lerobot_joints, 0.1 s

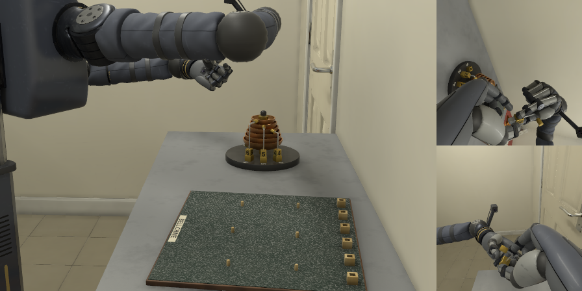R joints 123 85 -123 115 138 -36 -1, 470 -236 243, -9 72 -69, 93 31 19, 2, tips 17 34 124, 16 58 126, 7 45 62, -10 43 56, -22 42 51. L joints 58 2 -63 64 139 -55 48, 483 -217 226, -65 -62 43, -39 76 52, 12, tips 15 -28 124, 15 -66 126, 6 -44 74, -10 -40 66, -21 -39 59. Torso joints 696. Base. Camera -826 -1229 491, 76 59 -29, 61 -79 0
{"right_j1.pos": 123.4, "right_j2.pos": 84.6, "right_j3.pos": -123.2, "right_j4.pos": 114.9, "right_j5.pos": 137.8, "right_j6.pos": -36.4, "right_j7.pos": -1.1, "right_grip.pos": 2, "right_thumb_x.pos": 16.8, "right_thumb_y.pos": 34.2, "right_thumb_z.pos": 124.1, "right_index_x.pos": 15.7, "right_index_y.pos": 57.9, "right_index_z.pos": 125.7, "right_middle_x.pos": 6.7, "right_middle_y.pos": 45.3, "right_middle_z.pos": 62.3, "right_ring_x.pos": -10.4, "right_ring_y.pos": 42.7, "right_ring_z.pos": 56.1, "right_little_x.pos": -22.0, "right_little_y.pos": 42.2, "right_little_z.pos": 51.1, "left_j1.pos": 58.3, "left_j2.pos": 2.3, "left_j3.pos": -63.1, "left_j4.pos": 63.7, "left_j5.pos": 138.7, "left_j6.pos": -55.3, "left_j7.pos": 47.8, "left_grip.pos": 13, "left_thumb_x.pos": 14.7, "left_thumb_y.pos": -27.7, "left_thumb_z.pos": 124.0, "left_index_x.pos": 15.0, "left_index_y.pos": -66.2, "left_index_z.pos": 125.8, "left_middle_x.pos": 6.1, "left_middle_y.pos": -43.7, "left_middle_z.pos": 74.0, "left_ring_x.pos": -9.9, "left_ring_y.pos": -40.3, "left_ring_z.pos": 65.6, "left_little_x.pos": -21.3, "left_little_y.pos": -39.2, "left_little_z.pos": 59.5, "t1.pos": 695.8, "forward.pos": 0.0, "left.pos": 0.0, "turn_left.pos": 0.0}

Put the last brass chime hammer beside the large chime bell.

{"right_j1.pos": 123.4, "right_j2.pos": 84.6, "right_j3.pos": -123.2, "right_j4.pos": 114.9, "right_j5.pos": 137.8, "right_j6.pos": -36.4, "right_j7.pos": -1.1, "right_grip.pos": 0, "right_thumb_x.pos": 17.9, "right_thumb_y.pos": 47.9, "right_thumb_z.pos": 119.1, "right_index_x.pos": 17.8, "right_index_y.pos": 43.5, "right_index_z.pos": 120.5, "right_middle_x.pos": 6.6, "right_middle_y.pos": 45.3, "right_middle_z.pos": 62.2, "right_ring_x.pos": -10.6, "right_ring_y.pos": 43.0, "right_ring_z.pos": 56.0, "right_little_x.pos": -21.6, "right_little_y.pos": 42.3, "right_little_z.pos": 51.2, "left_j1.pos": 58.5, "left_j2.pos": 2.3, "left_j3.pos": -63.8, "left_j4.pos": 66.0, "left_j5.pos": 137.8, "left_j6.pos": -53.1, "left_j7.pos": 49.4, "left_grip.pos": 12, "left_thumb_x.pos": 14.8, "left_thumb_y.pos": -27.6, "left_thumb_z.pos": 124.0, "left_index_x.pos": 14.8, "left_index_y.pos": -66.3, "left_index_z.pos": 125.8, "left_middle_x.pos": 5.7, "left_middle_y.pos": -43.3, "left_middle_z.pos": 73.3, "left_ring_x.pos": -10.0, "left_ring_y.pos": -40.4, "left_ring_z.pos": 65.4, "left_little_x.pos": -21.1, "left_little_y.pos": -39.2, "left_little_z.pos": 59.4, "t1.pos": 695.8, "forward.pos": 0.0, "left.pos": 0.0, "turn_left.pos": 0.0}
